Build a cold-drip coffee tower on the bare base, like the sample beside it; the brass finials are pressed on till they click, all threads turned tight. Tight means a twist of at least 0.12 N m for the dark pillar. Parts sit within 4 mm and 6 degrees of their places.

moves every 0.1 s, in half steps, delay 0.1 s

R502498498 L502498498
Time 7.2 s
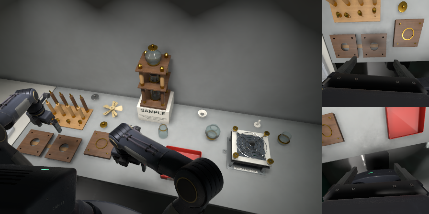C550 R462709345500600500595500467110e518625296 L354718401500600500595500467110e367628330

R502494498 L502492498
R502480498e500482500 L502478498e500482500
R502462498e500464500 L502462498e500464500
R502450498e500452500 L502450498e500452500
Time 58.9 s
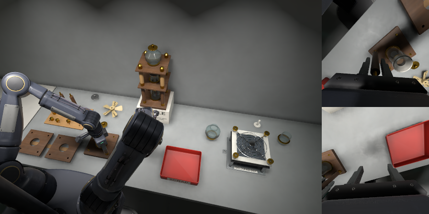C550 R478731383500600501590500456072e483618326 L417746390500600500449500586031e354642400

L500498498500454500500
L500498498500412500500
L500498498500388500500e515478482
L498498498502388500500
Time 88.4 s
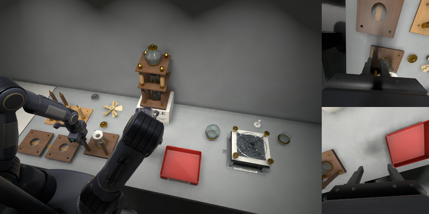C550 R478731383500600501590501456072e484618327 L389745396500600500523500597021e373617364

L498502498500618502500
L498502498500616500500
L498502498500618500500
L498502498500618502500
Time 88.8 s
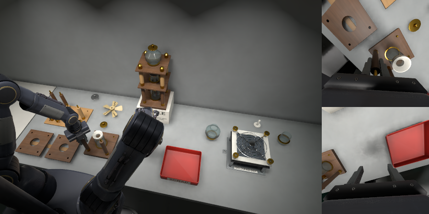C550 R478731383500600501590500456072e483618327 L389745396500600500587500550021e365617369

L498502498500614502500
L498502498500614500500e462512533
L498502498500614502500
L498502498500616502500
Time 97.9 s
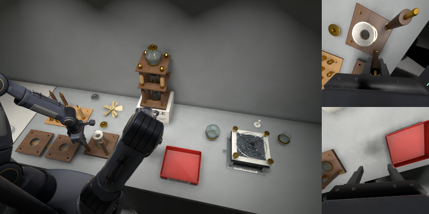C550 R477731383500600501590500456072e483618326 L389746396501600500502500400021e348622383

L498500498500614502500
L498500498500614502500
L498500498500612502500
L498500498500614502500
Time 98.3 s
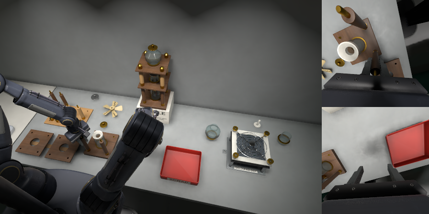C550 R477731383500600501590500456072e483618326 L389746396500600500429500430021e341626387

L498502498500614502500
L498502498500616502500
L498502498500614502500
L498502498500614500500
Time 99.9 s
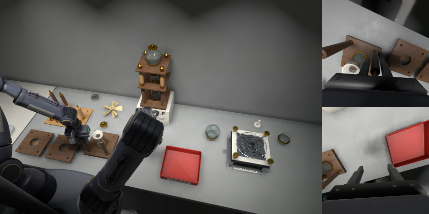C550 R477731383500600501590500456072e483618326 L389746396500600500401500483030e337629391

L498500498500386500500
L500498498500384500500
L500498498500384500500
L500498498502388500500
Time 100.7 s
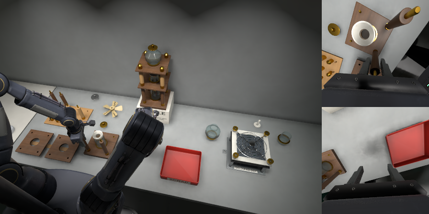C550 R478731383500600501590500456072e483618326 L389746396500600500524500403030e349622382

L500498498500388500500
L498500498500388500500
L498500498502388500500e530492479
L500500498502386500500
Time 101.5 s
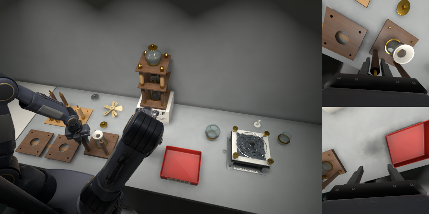C550 R478731383500600501590500456072e483618326 L390746396500600500595500530030e363618372

L498500498500386500500
L498500500500384500500
L498498498500386500500
L500498498502388500500
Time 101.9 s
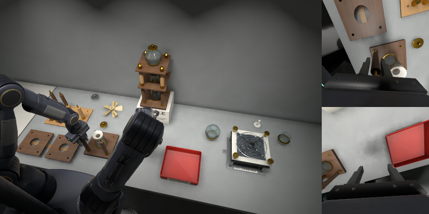C550 R478731383500600501590500456072e483618326 L389746396500600500543500590030e371617366

L500498498502386500500
L498500498500386500500
L498500498500384498500e536508476
L498500498502386498500
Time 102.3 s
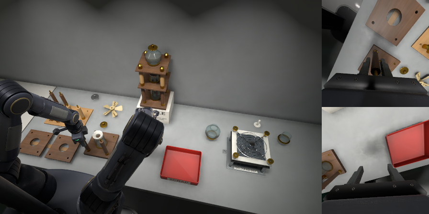C550 R478731383500600501590500456072e483618326 L389746396499600500464500593030e380619360

L497500497502394500500
L500498498500432500500
L500498498500474500500
hold
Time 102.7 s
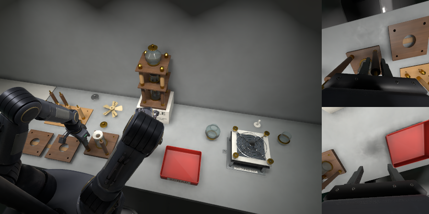C550 R478731383500600501590500456072e483618326 L389746396500600500412499548030e387621355

L496500499500502500470
L498500498500502500500
hold
hold
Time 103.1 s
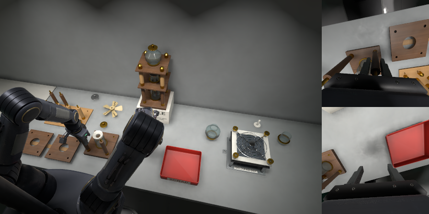C550 R478731383500600501590500456072e483618326 L389746396500600500412500547022e387621355

hold
hold
L498498498500546500500
L498500498500592500500
L500500498500612500500
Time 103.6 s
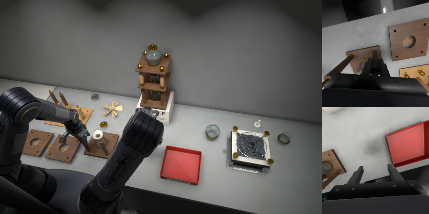C550 R478731383500600501590500456072e483618326 L389746396500600500417500556021e386620356

L500500498500614500500
L500500498500616500500e456490534
L500500498500616500500
L500500498500616500500
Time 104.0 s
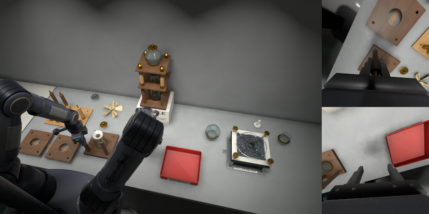C550 R477731383500600501590500456072e483618327 L389746396500600500483500599021e377618362

L500500498500614500500
L500500498500616502500
L500500498500614502500
L500500498500616500500
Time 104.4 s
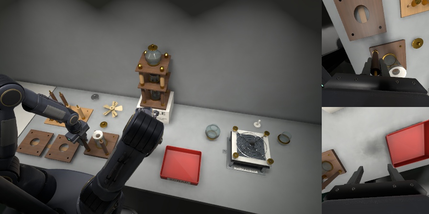C550 R477731383500600501590500456072e484618327 L389746396500600500560500580021e369617367

L499500496500616500500
L499500496500616500500
L499500496500612502500
L499500496500614502500
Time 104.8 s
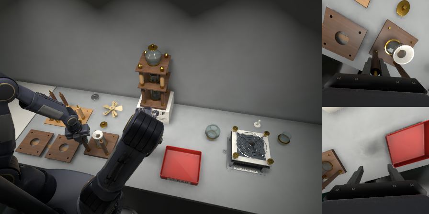C550 R477731383500600501590500456072e484618327 L389746396500600501600500510021e362618373

L497500497500614502500e460512531
L497500497500616502500
L497500497500616502500
L497500497500612502500
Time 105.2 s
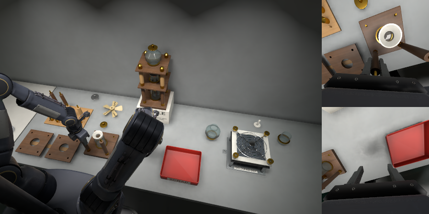C550 R477731383500600501590500456072e483618326 L389746396500600501575500433021e354620379

L497500497500612502500
L497500497500614502500
L498500498500614502500
L498500498500614502500
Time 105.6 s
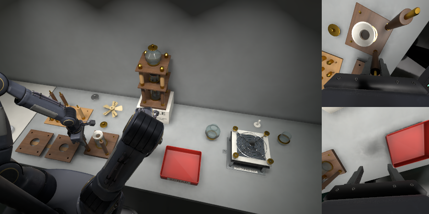C550 R477731383500600501590500456072e483618326 L390746396501600500503500400021e347623384

L498500498500614502500
L498500498500614502500
L498500498500616502500
L498500498500616502500
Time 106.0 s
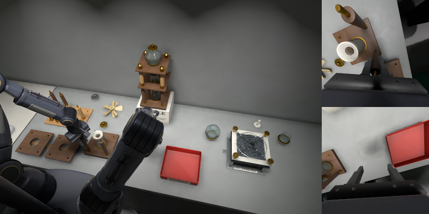C550 R477731383500600501590500456072e483618326 L389746396500600500429500429021e341627388

L498500498502614502500
L498500498502614502500
L498500498500614502500
L498500498500616500500
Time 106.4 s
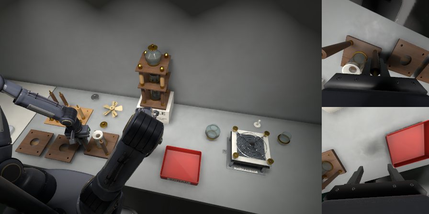C550 R477731383500600501590500456072e483618326 L389747396500600500400500503021e335631392

L498500498500608500510
L500500498502568500509
L500500498500528500500
hold
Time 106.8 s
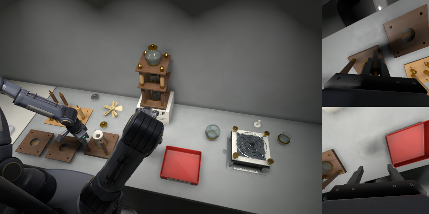C550 R477731383500600501590500456072e483618326 L389747396500600500426500567021e332635395

L500500500502492500500
L498500498502454500500
L498498498500412500500
L500498498500392500500
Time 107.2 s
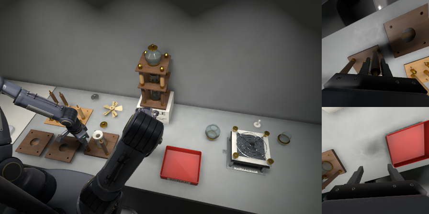C550 R477731383500600501590500456072e483618327 L389747396500600500419500559030e332634395

L500498500500384500500
L500498498500384500500
L500498498502382500500
L500498498502386500500
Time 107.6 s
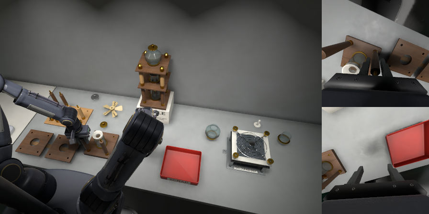C550 R477731383500600501590500456072e483618327 L389747396500600500401500484030e337630391

L498500498500386500500
L498500498500384500500
L500498498500386500500
L500498498502386500500
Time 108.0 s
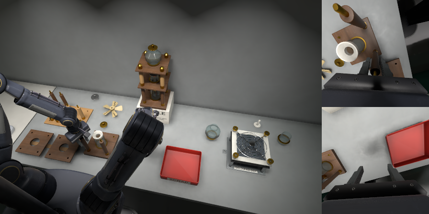C550 R477731383500600501590500456072e483618327 L389747396500600500444500417030e343626387

L500498498502384500500
L498500498500384498500e525488482
L498500498500386498500
L498500498500386500500
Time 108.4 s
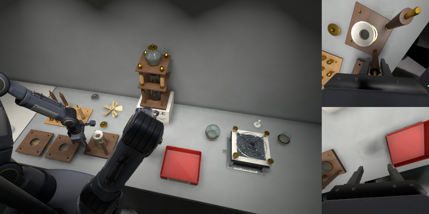C550 R478731383500600501590500456072e483618327 L389747396500600500523501403030e349622382

L500498498500388500500
L500498498500388500500
L498498498500388500500
L498500498502384500500
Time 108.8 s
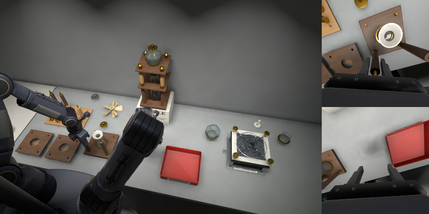C550 R478731383500600501590500456072e483618327 L389747396500600500587500450030e356620378

L500500498502386500500
L500498498500386500500
L498498498500386498500
L498500498502386500500
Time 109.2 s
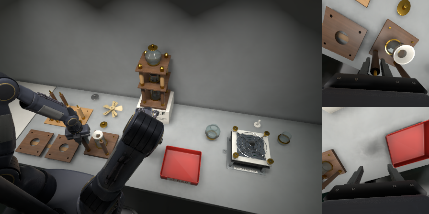C550 R478731383500600501590500456072e483618327 L389747396499600500596500530030e364618372

L498500498502388500500
L500498498500386500500e532500477
L498498498500384498500
L498500498500386500500
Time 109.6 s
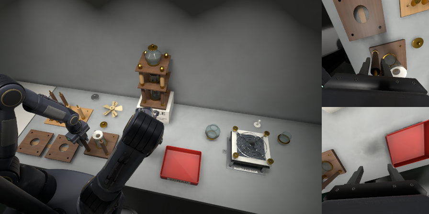C550 R478731383500600501590500456072e483618327 L389747396499600500543500590030e371618367

L498500498502388500500
L500498498502386500500
L498498498502386500500
L498500498500384500500
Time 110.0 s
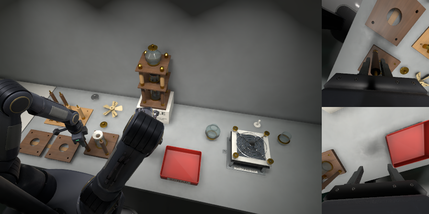C550 R478731383500600501590500456072e483618327 L389747396500600501465499594030e379619361

L500500498500394498500
L500498498500432498500
L498498498500472500500
hold
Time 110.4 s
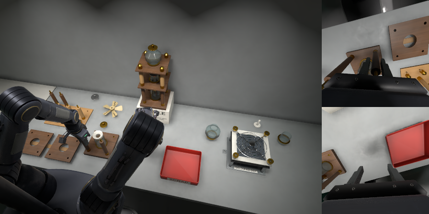C550 R478731383500600501590500456072e483618327 L390747396500600500412500548030e387621355

L498500498502502500470
Le493498506
hold
hold
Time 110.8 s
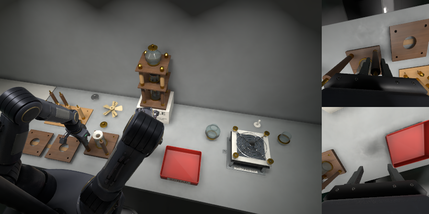C550 R478731383500600501590500456072e483618327 L389747396500600501412500547023e387621355

hold
hold
L500500498500544500500
L500500498498588502500
L500500498498612502500
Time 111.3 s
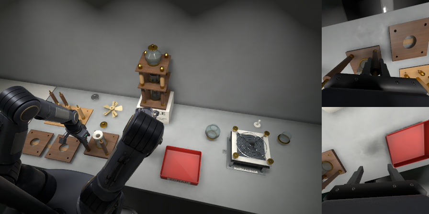C550 R478731383500600501590500456072e483618327 L389747396500600501416500555021e385620356

L500500498500612502500
L500500498500612502500
L500500498500614502500
L500500498500612502500
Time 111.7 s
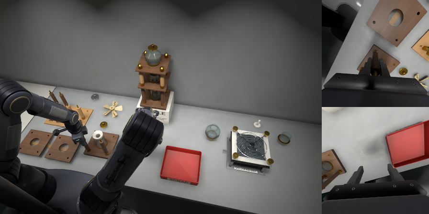C550 R477731383500600501590500456072e483618327 L389747396500600500480500598021e377618362

L500500498500612502500
L500500498500614502500
L500500498500614502500e462502531
L500500498500612502500
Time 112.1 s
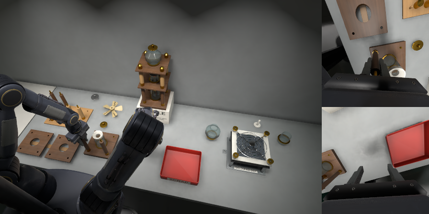C550 R477731383500600501590500456072e483618327 L389747396500600500556500583021e370618368

L499500496500612502500
L499500496500610500500
L499500496500612500500
L499500496500612502500
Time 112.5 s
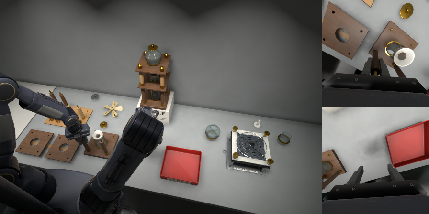C550 R477731383500600501590500456072e483618326 L389747396500600500598500518021e362618373

L499500496500612502500
L497500497500610502500
L497500497500612502500
L497500497500610502500
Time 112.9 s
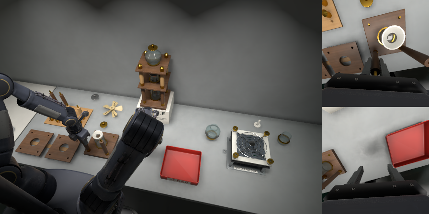C550 R477731383500600501590500456072e483618326 L389747396500600500581500442021e355620378

L497500497500612502500
L497500497500610502500
L497500497500610502500
L498500498500610502500
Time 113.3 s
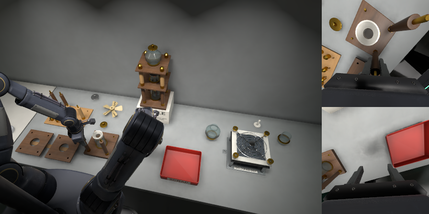C550 R478731383500600501590500456072e483618326 L390747396500600500516500401021e348623383

L498500498500612502500
L498500498500612502500
L498500498500612502500
L498500498500612502500
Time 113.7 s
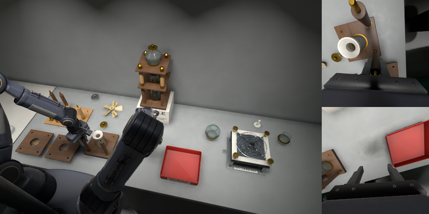C550 R477731383500600501590500456072e483618326 L390747396500600500442500419021e342626388

L498500498500610502500
L498500498500612502500
L498500498500612500500
L498500498500602500500
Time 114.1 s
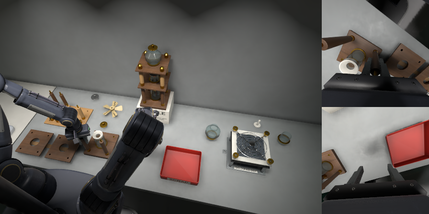C550 R477731383500600501590500456072e483618326 L389747396500600501401500485022e337630391

L498500498500592502500
L500500498500574502500
L498500498500558502500
L498500498498540502500
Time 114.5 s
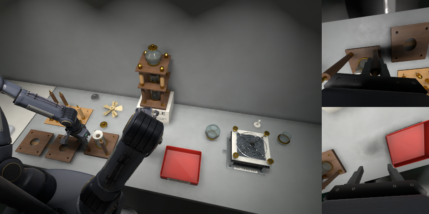C550 R477731383500600501590500456072e483618326 L389747396500600501411500546022e333634394

L498500498500530502500
L498500498500522502500
L498500498500516500500
L498500498500510500500
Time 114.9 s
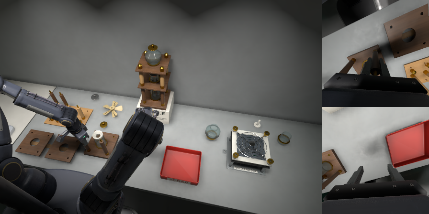C550 R477731383500600501590500456072e483618327 L389747396500600500424500565022e332635395

hold
hold
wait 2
L500500498500502502513
hold
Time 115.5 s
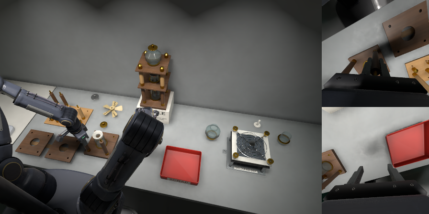C550 R477731383500600501590500456072e483618327 L389747396500600500427500568021e331635395

hold
hold
L498500498500500500500
hold
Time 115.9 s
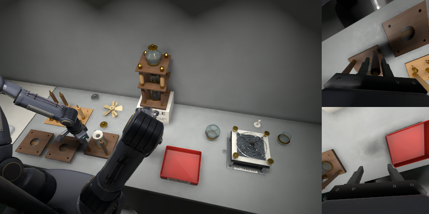C550 R477731383500600501590500456072e483618327 L389747396500600500427499569034e332635395

hold
hold
L500478498
L500452498
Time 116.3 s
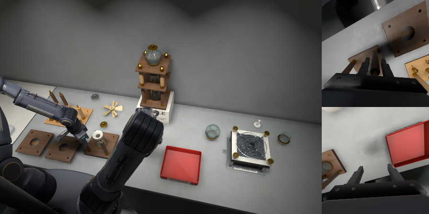C550 R477731383500600501590500456072e483618326 L389747396500600500427500568034e332635395

L500420498
L500396498e460458448
L498388500500498500500
L493398506500492500500
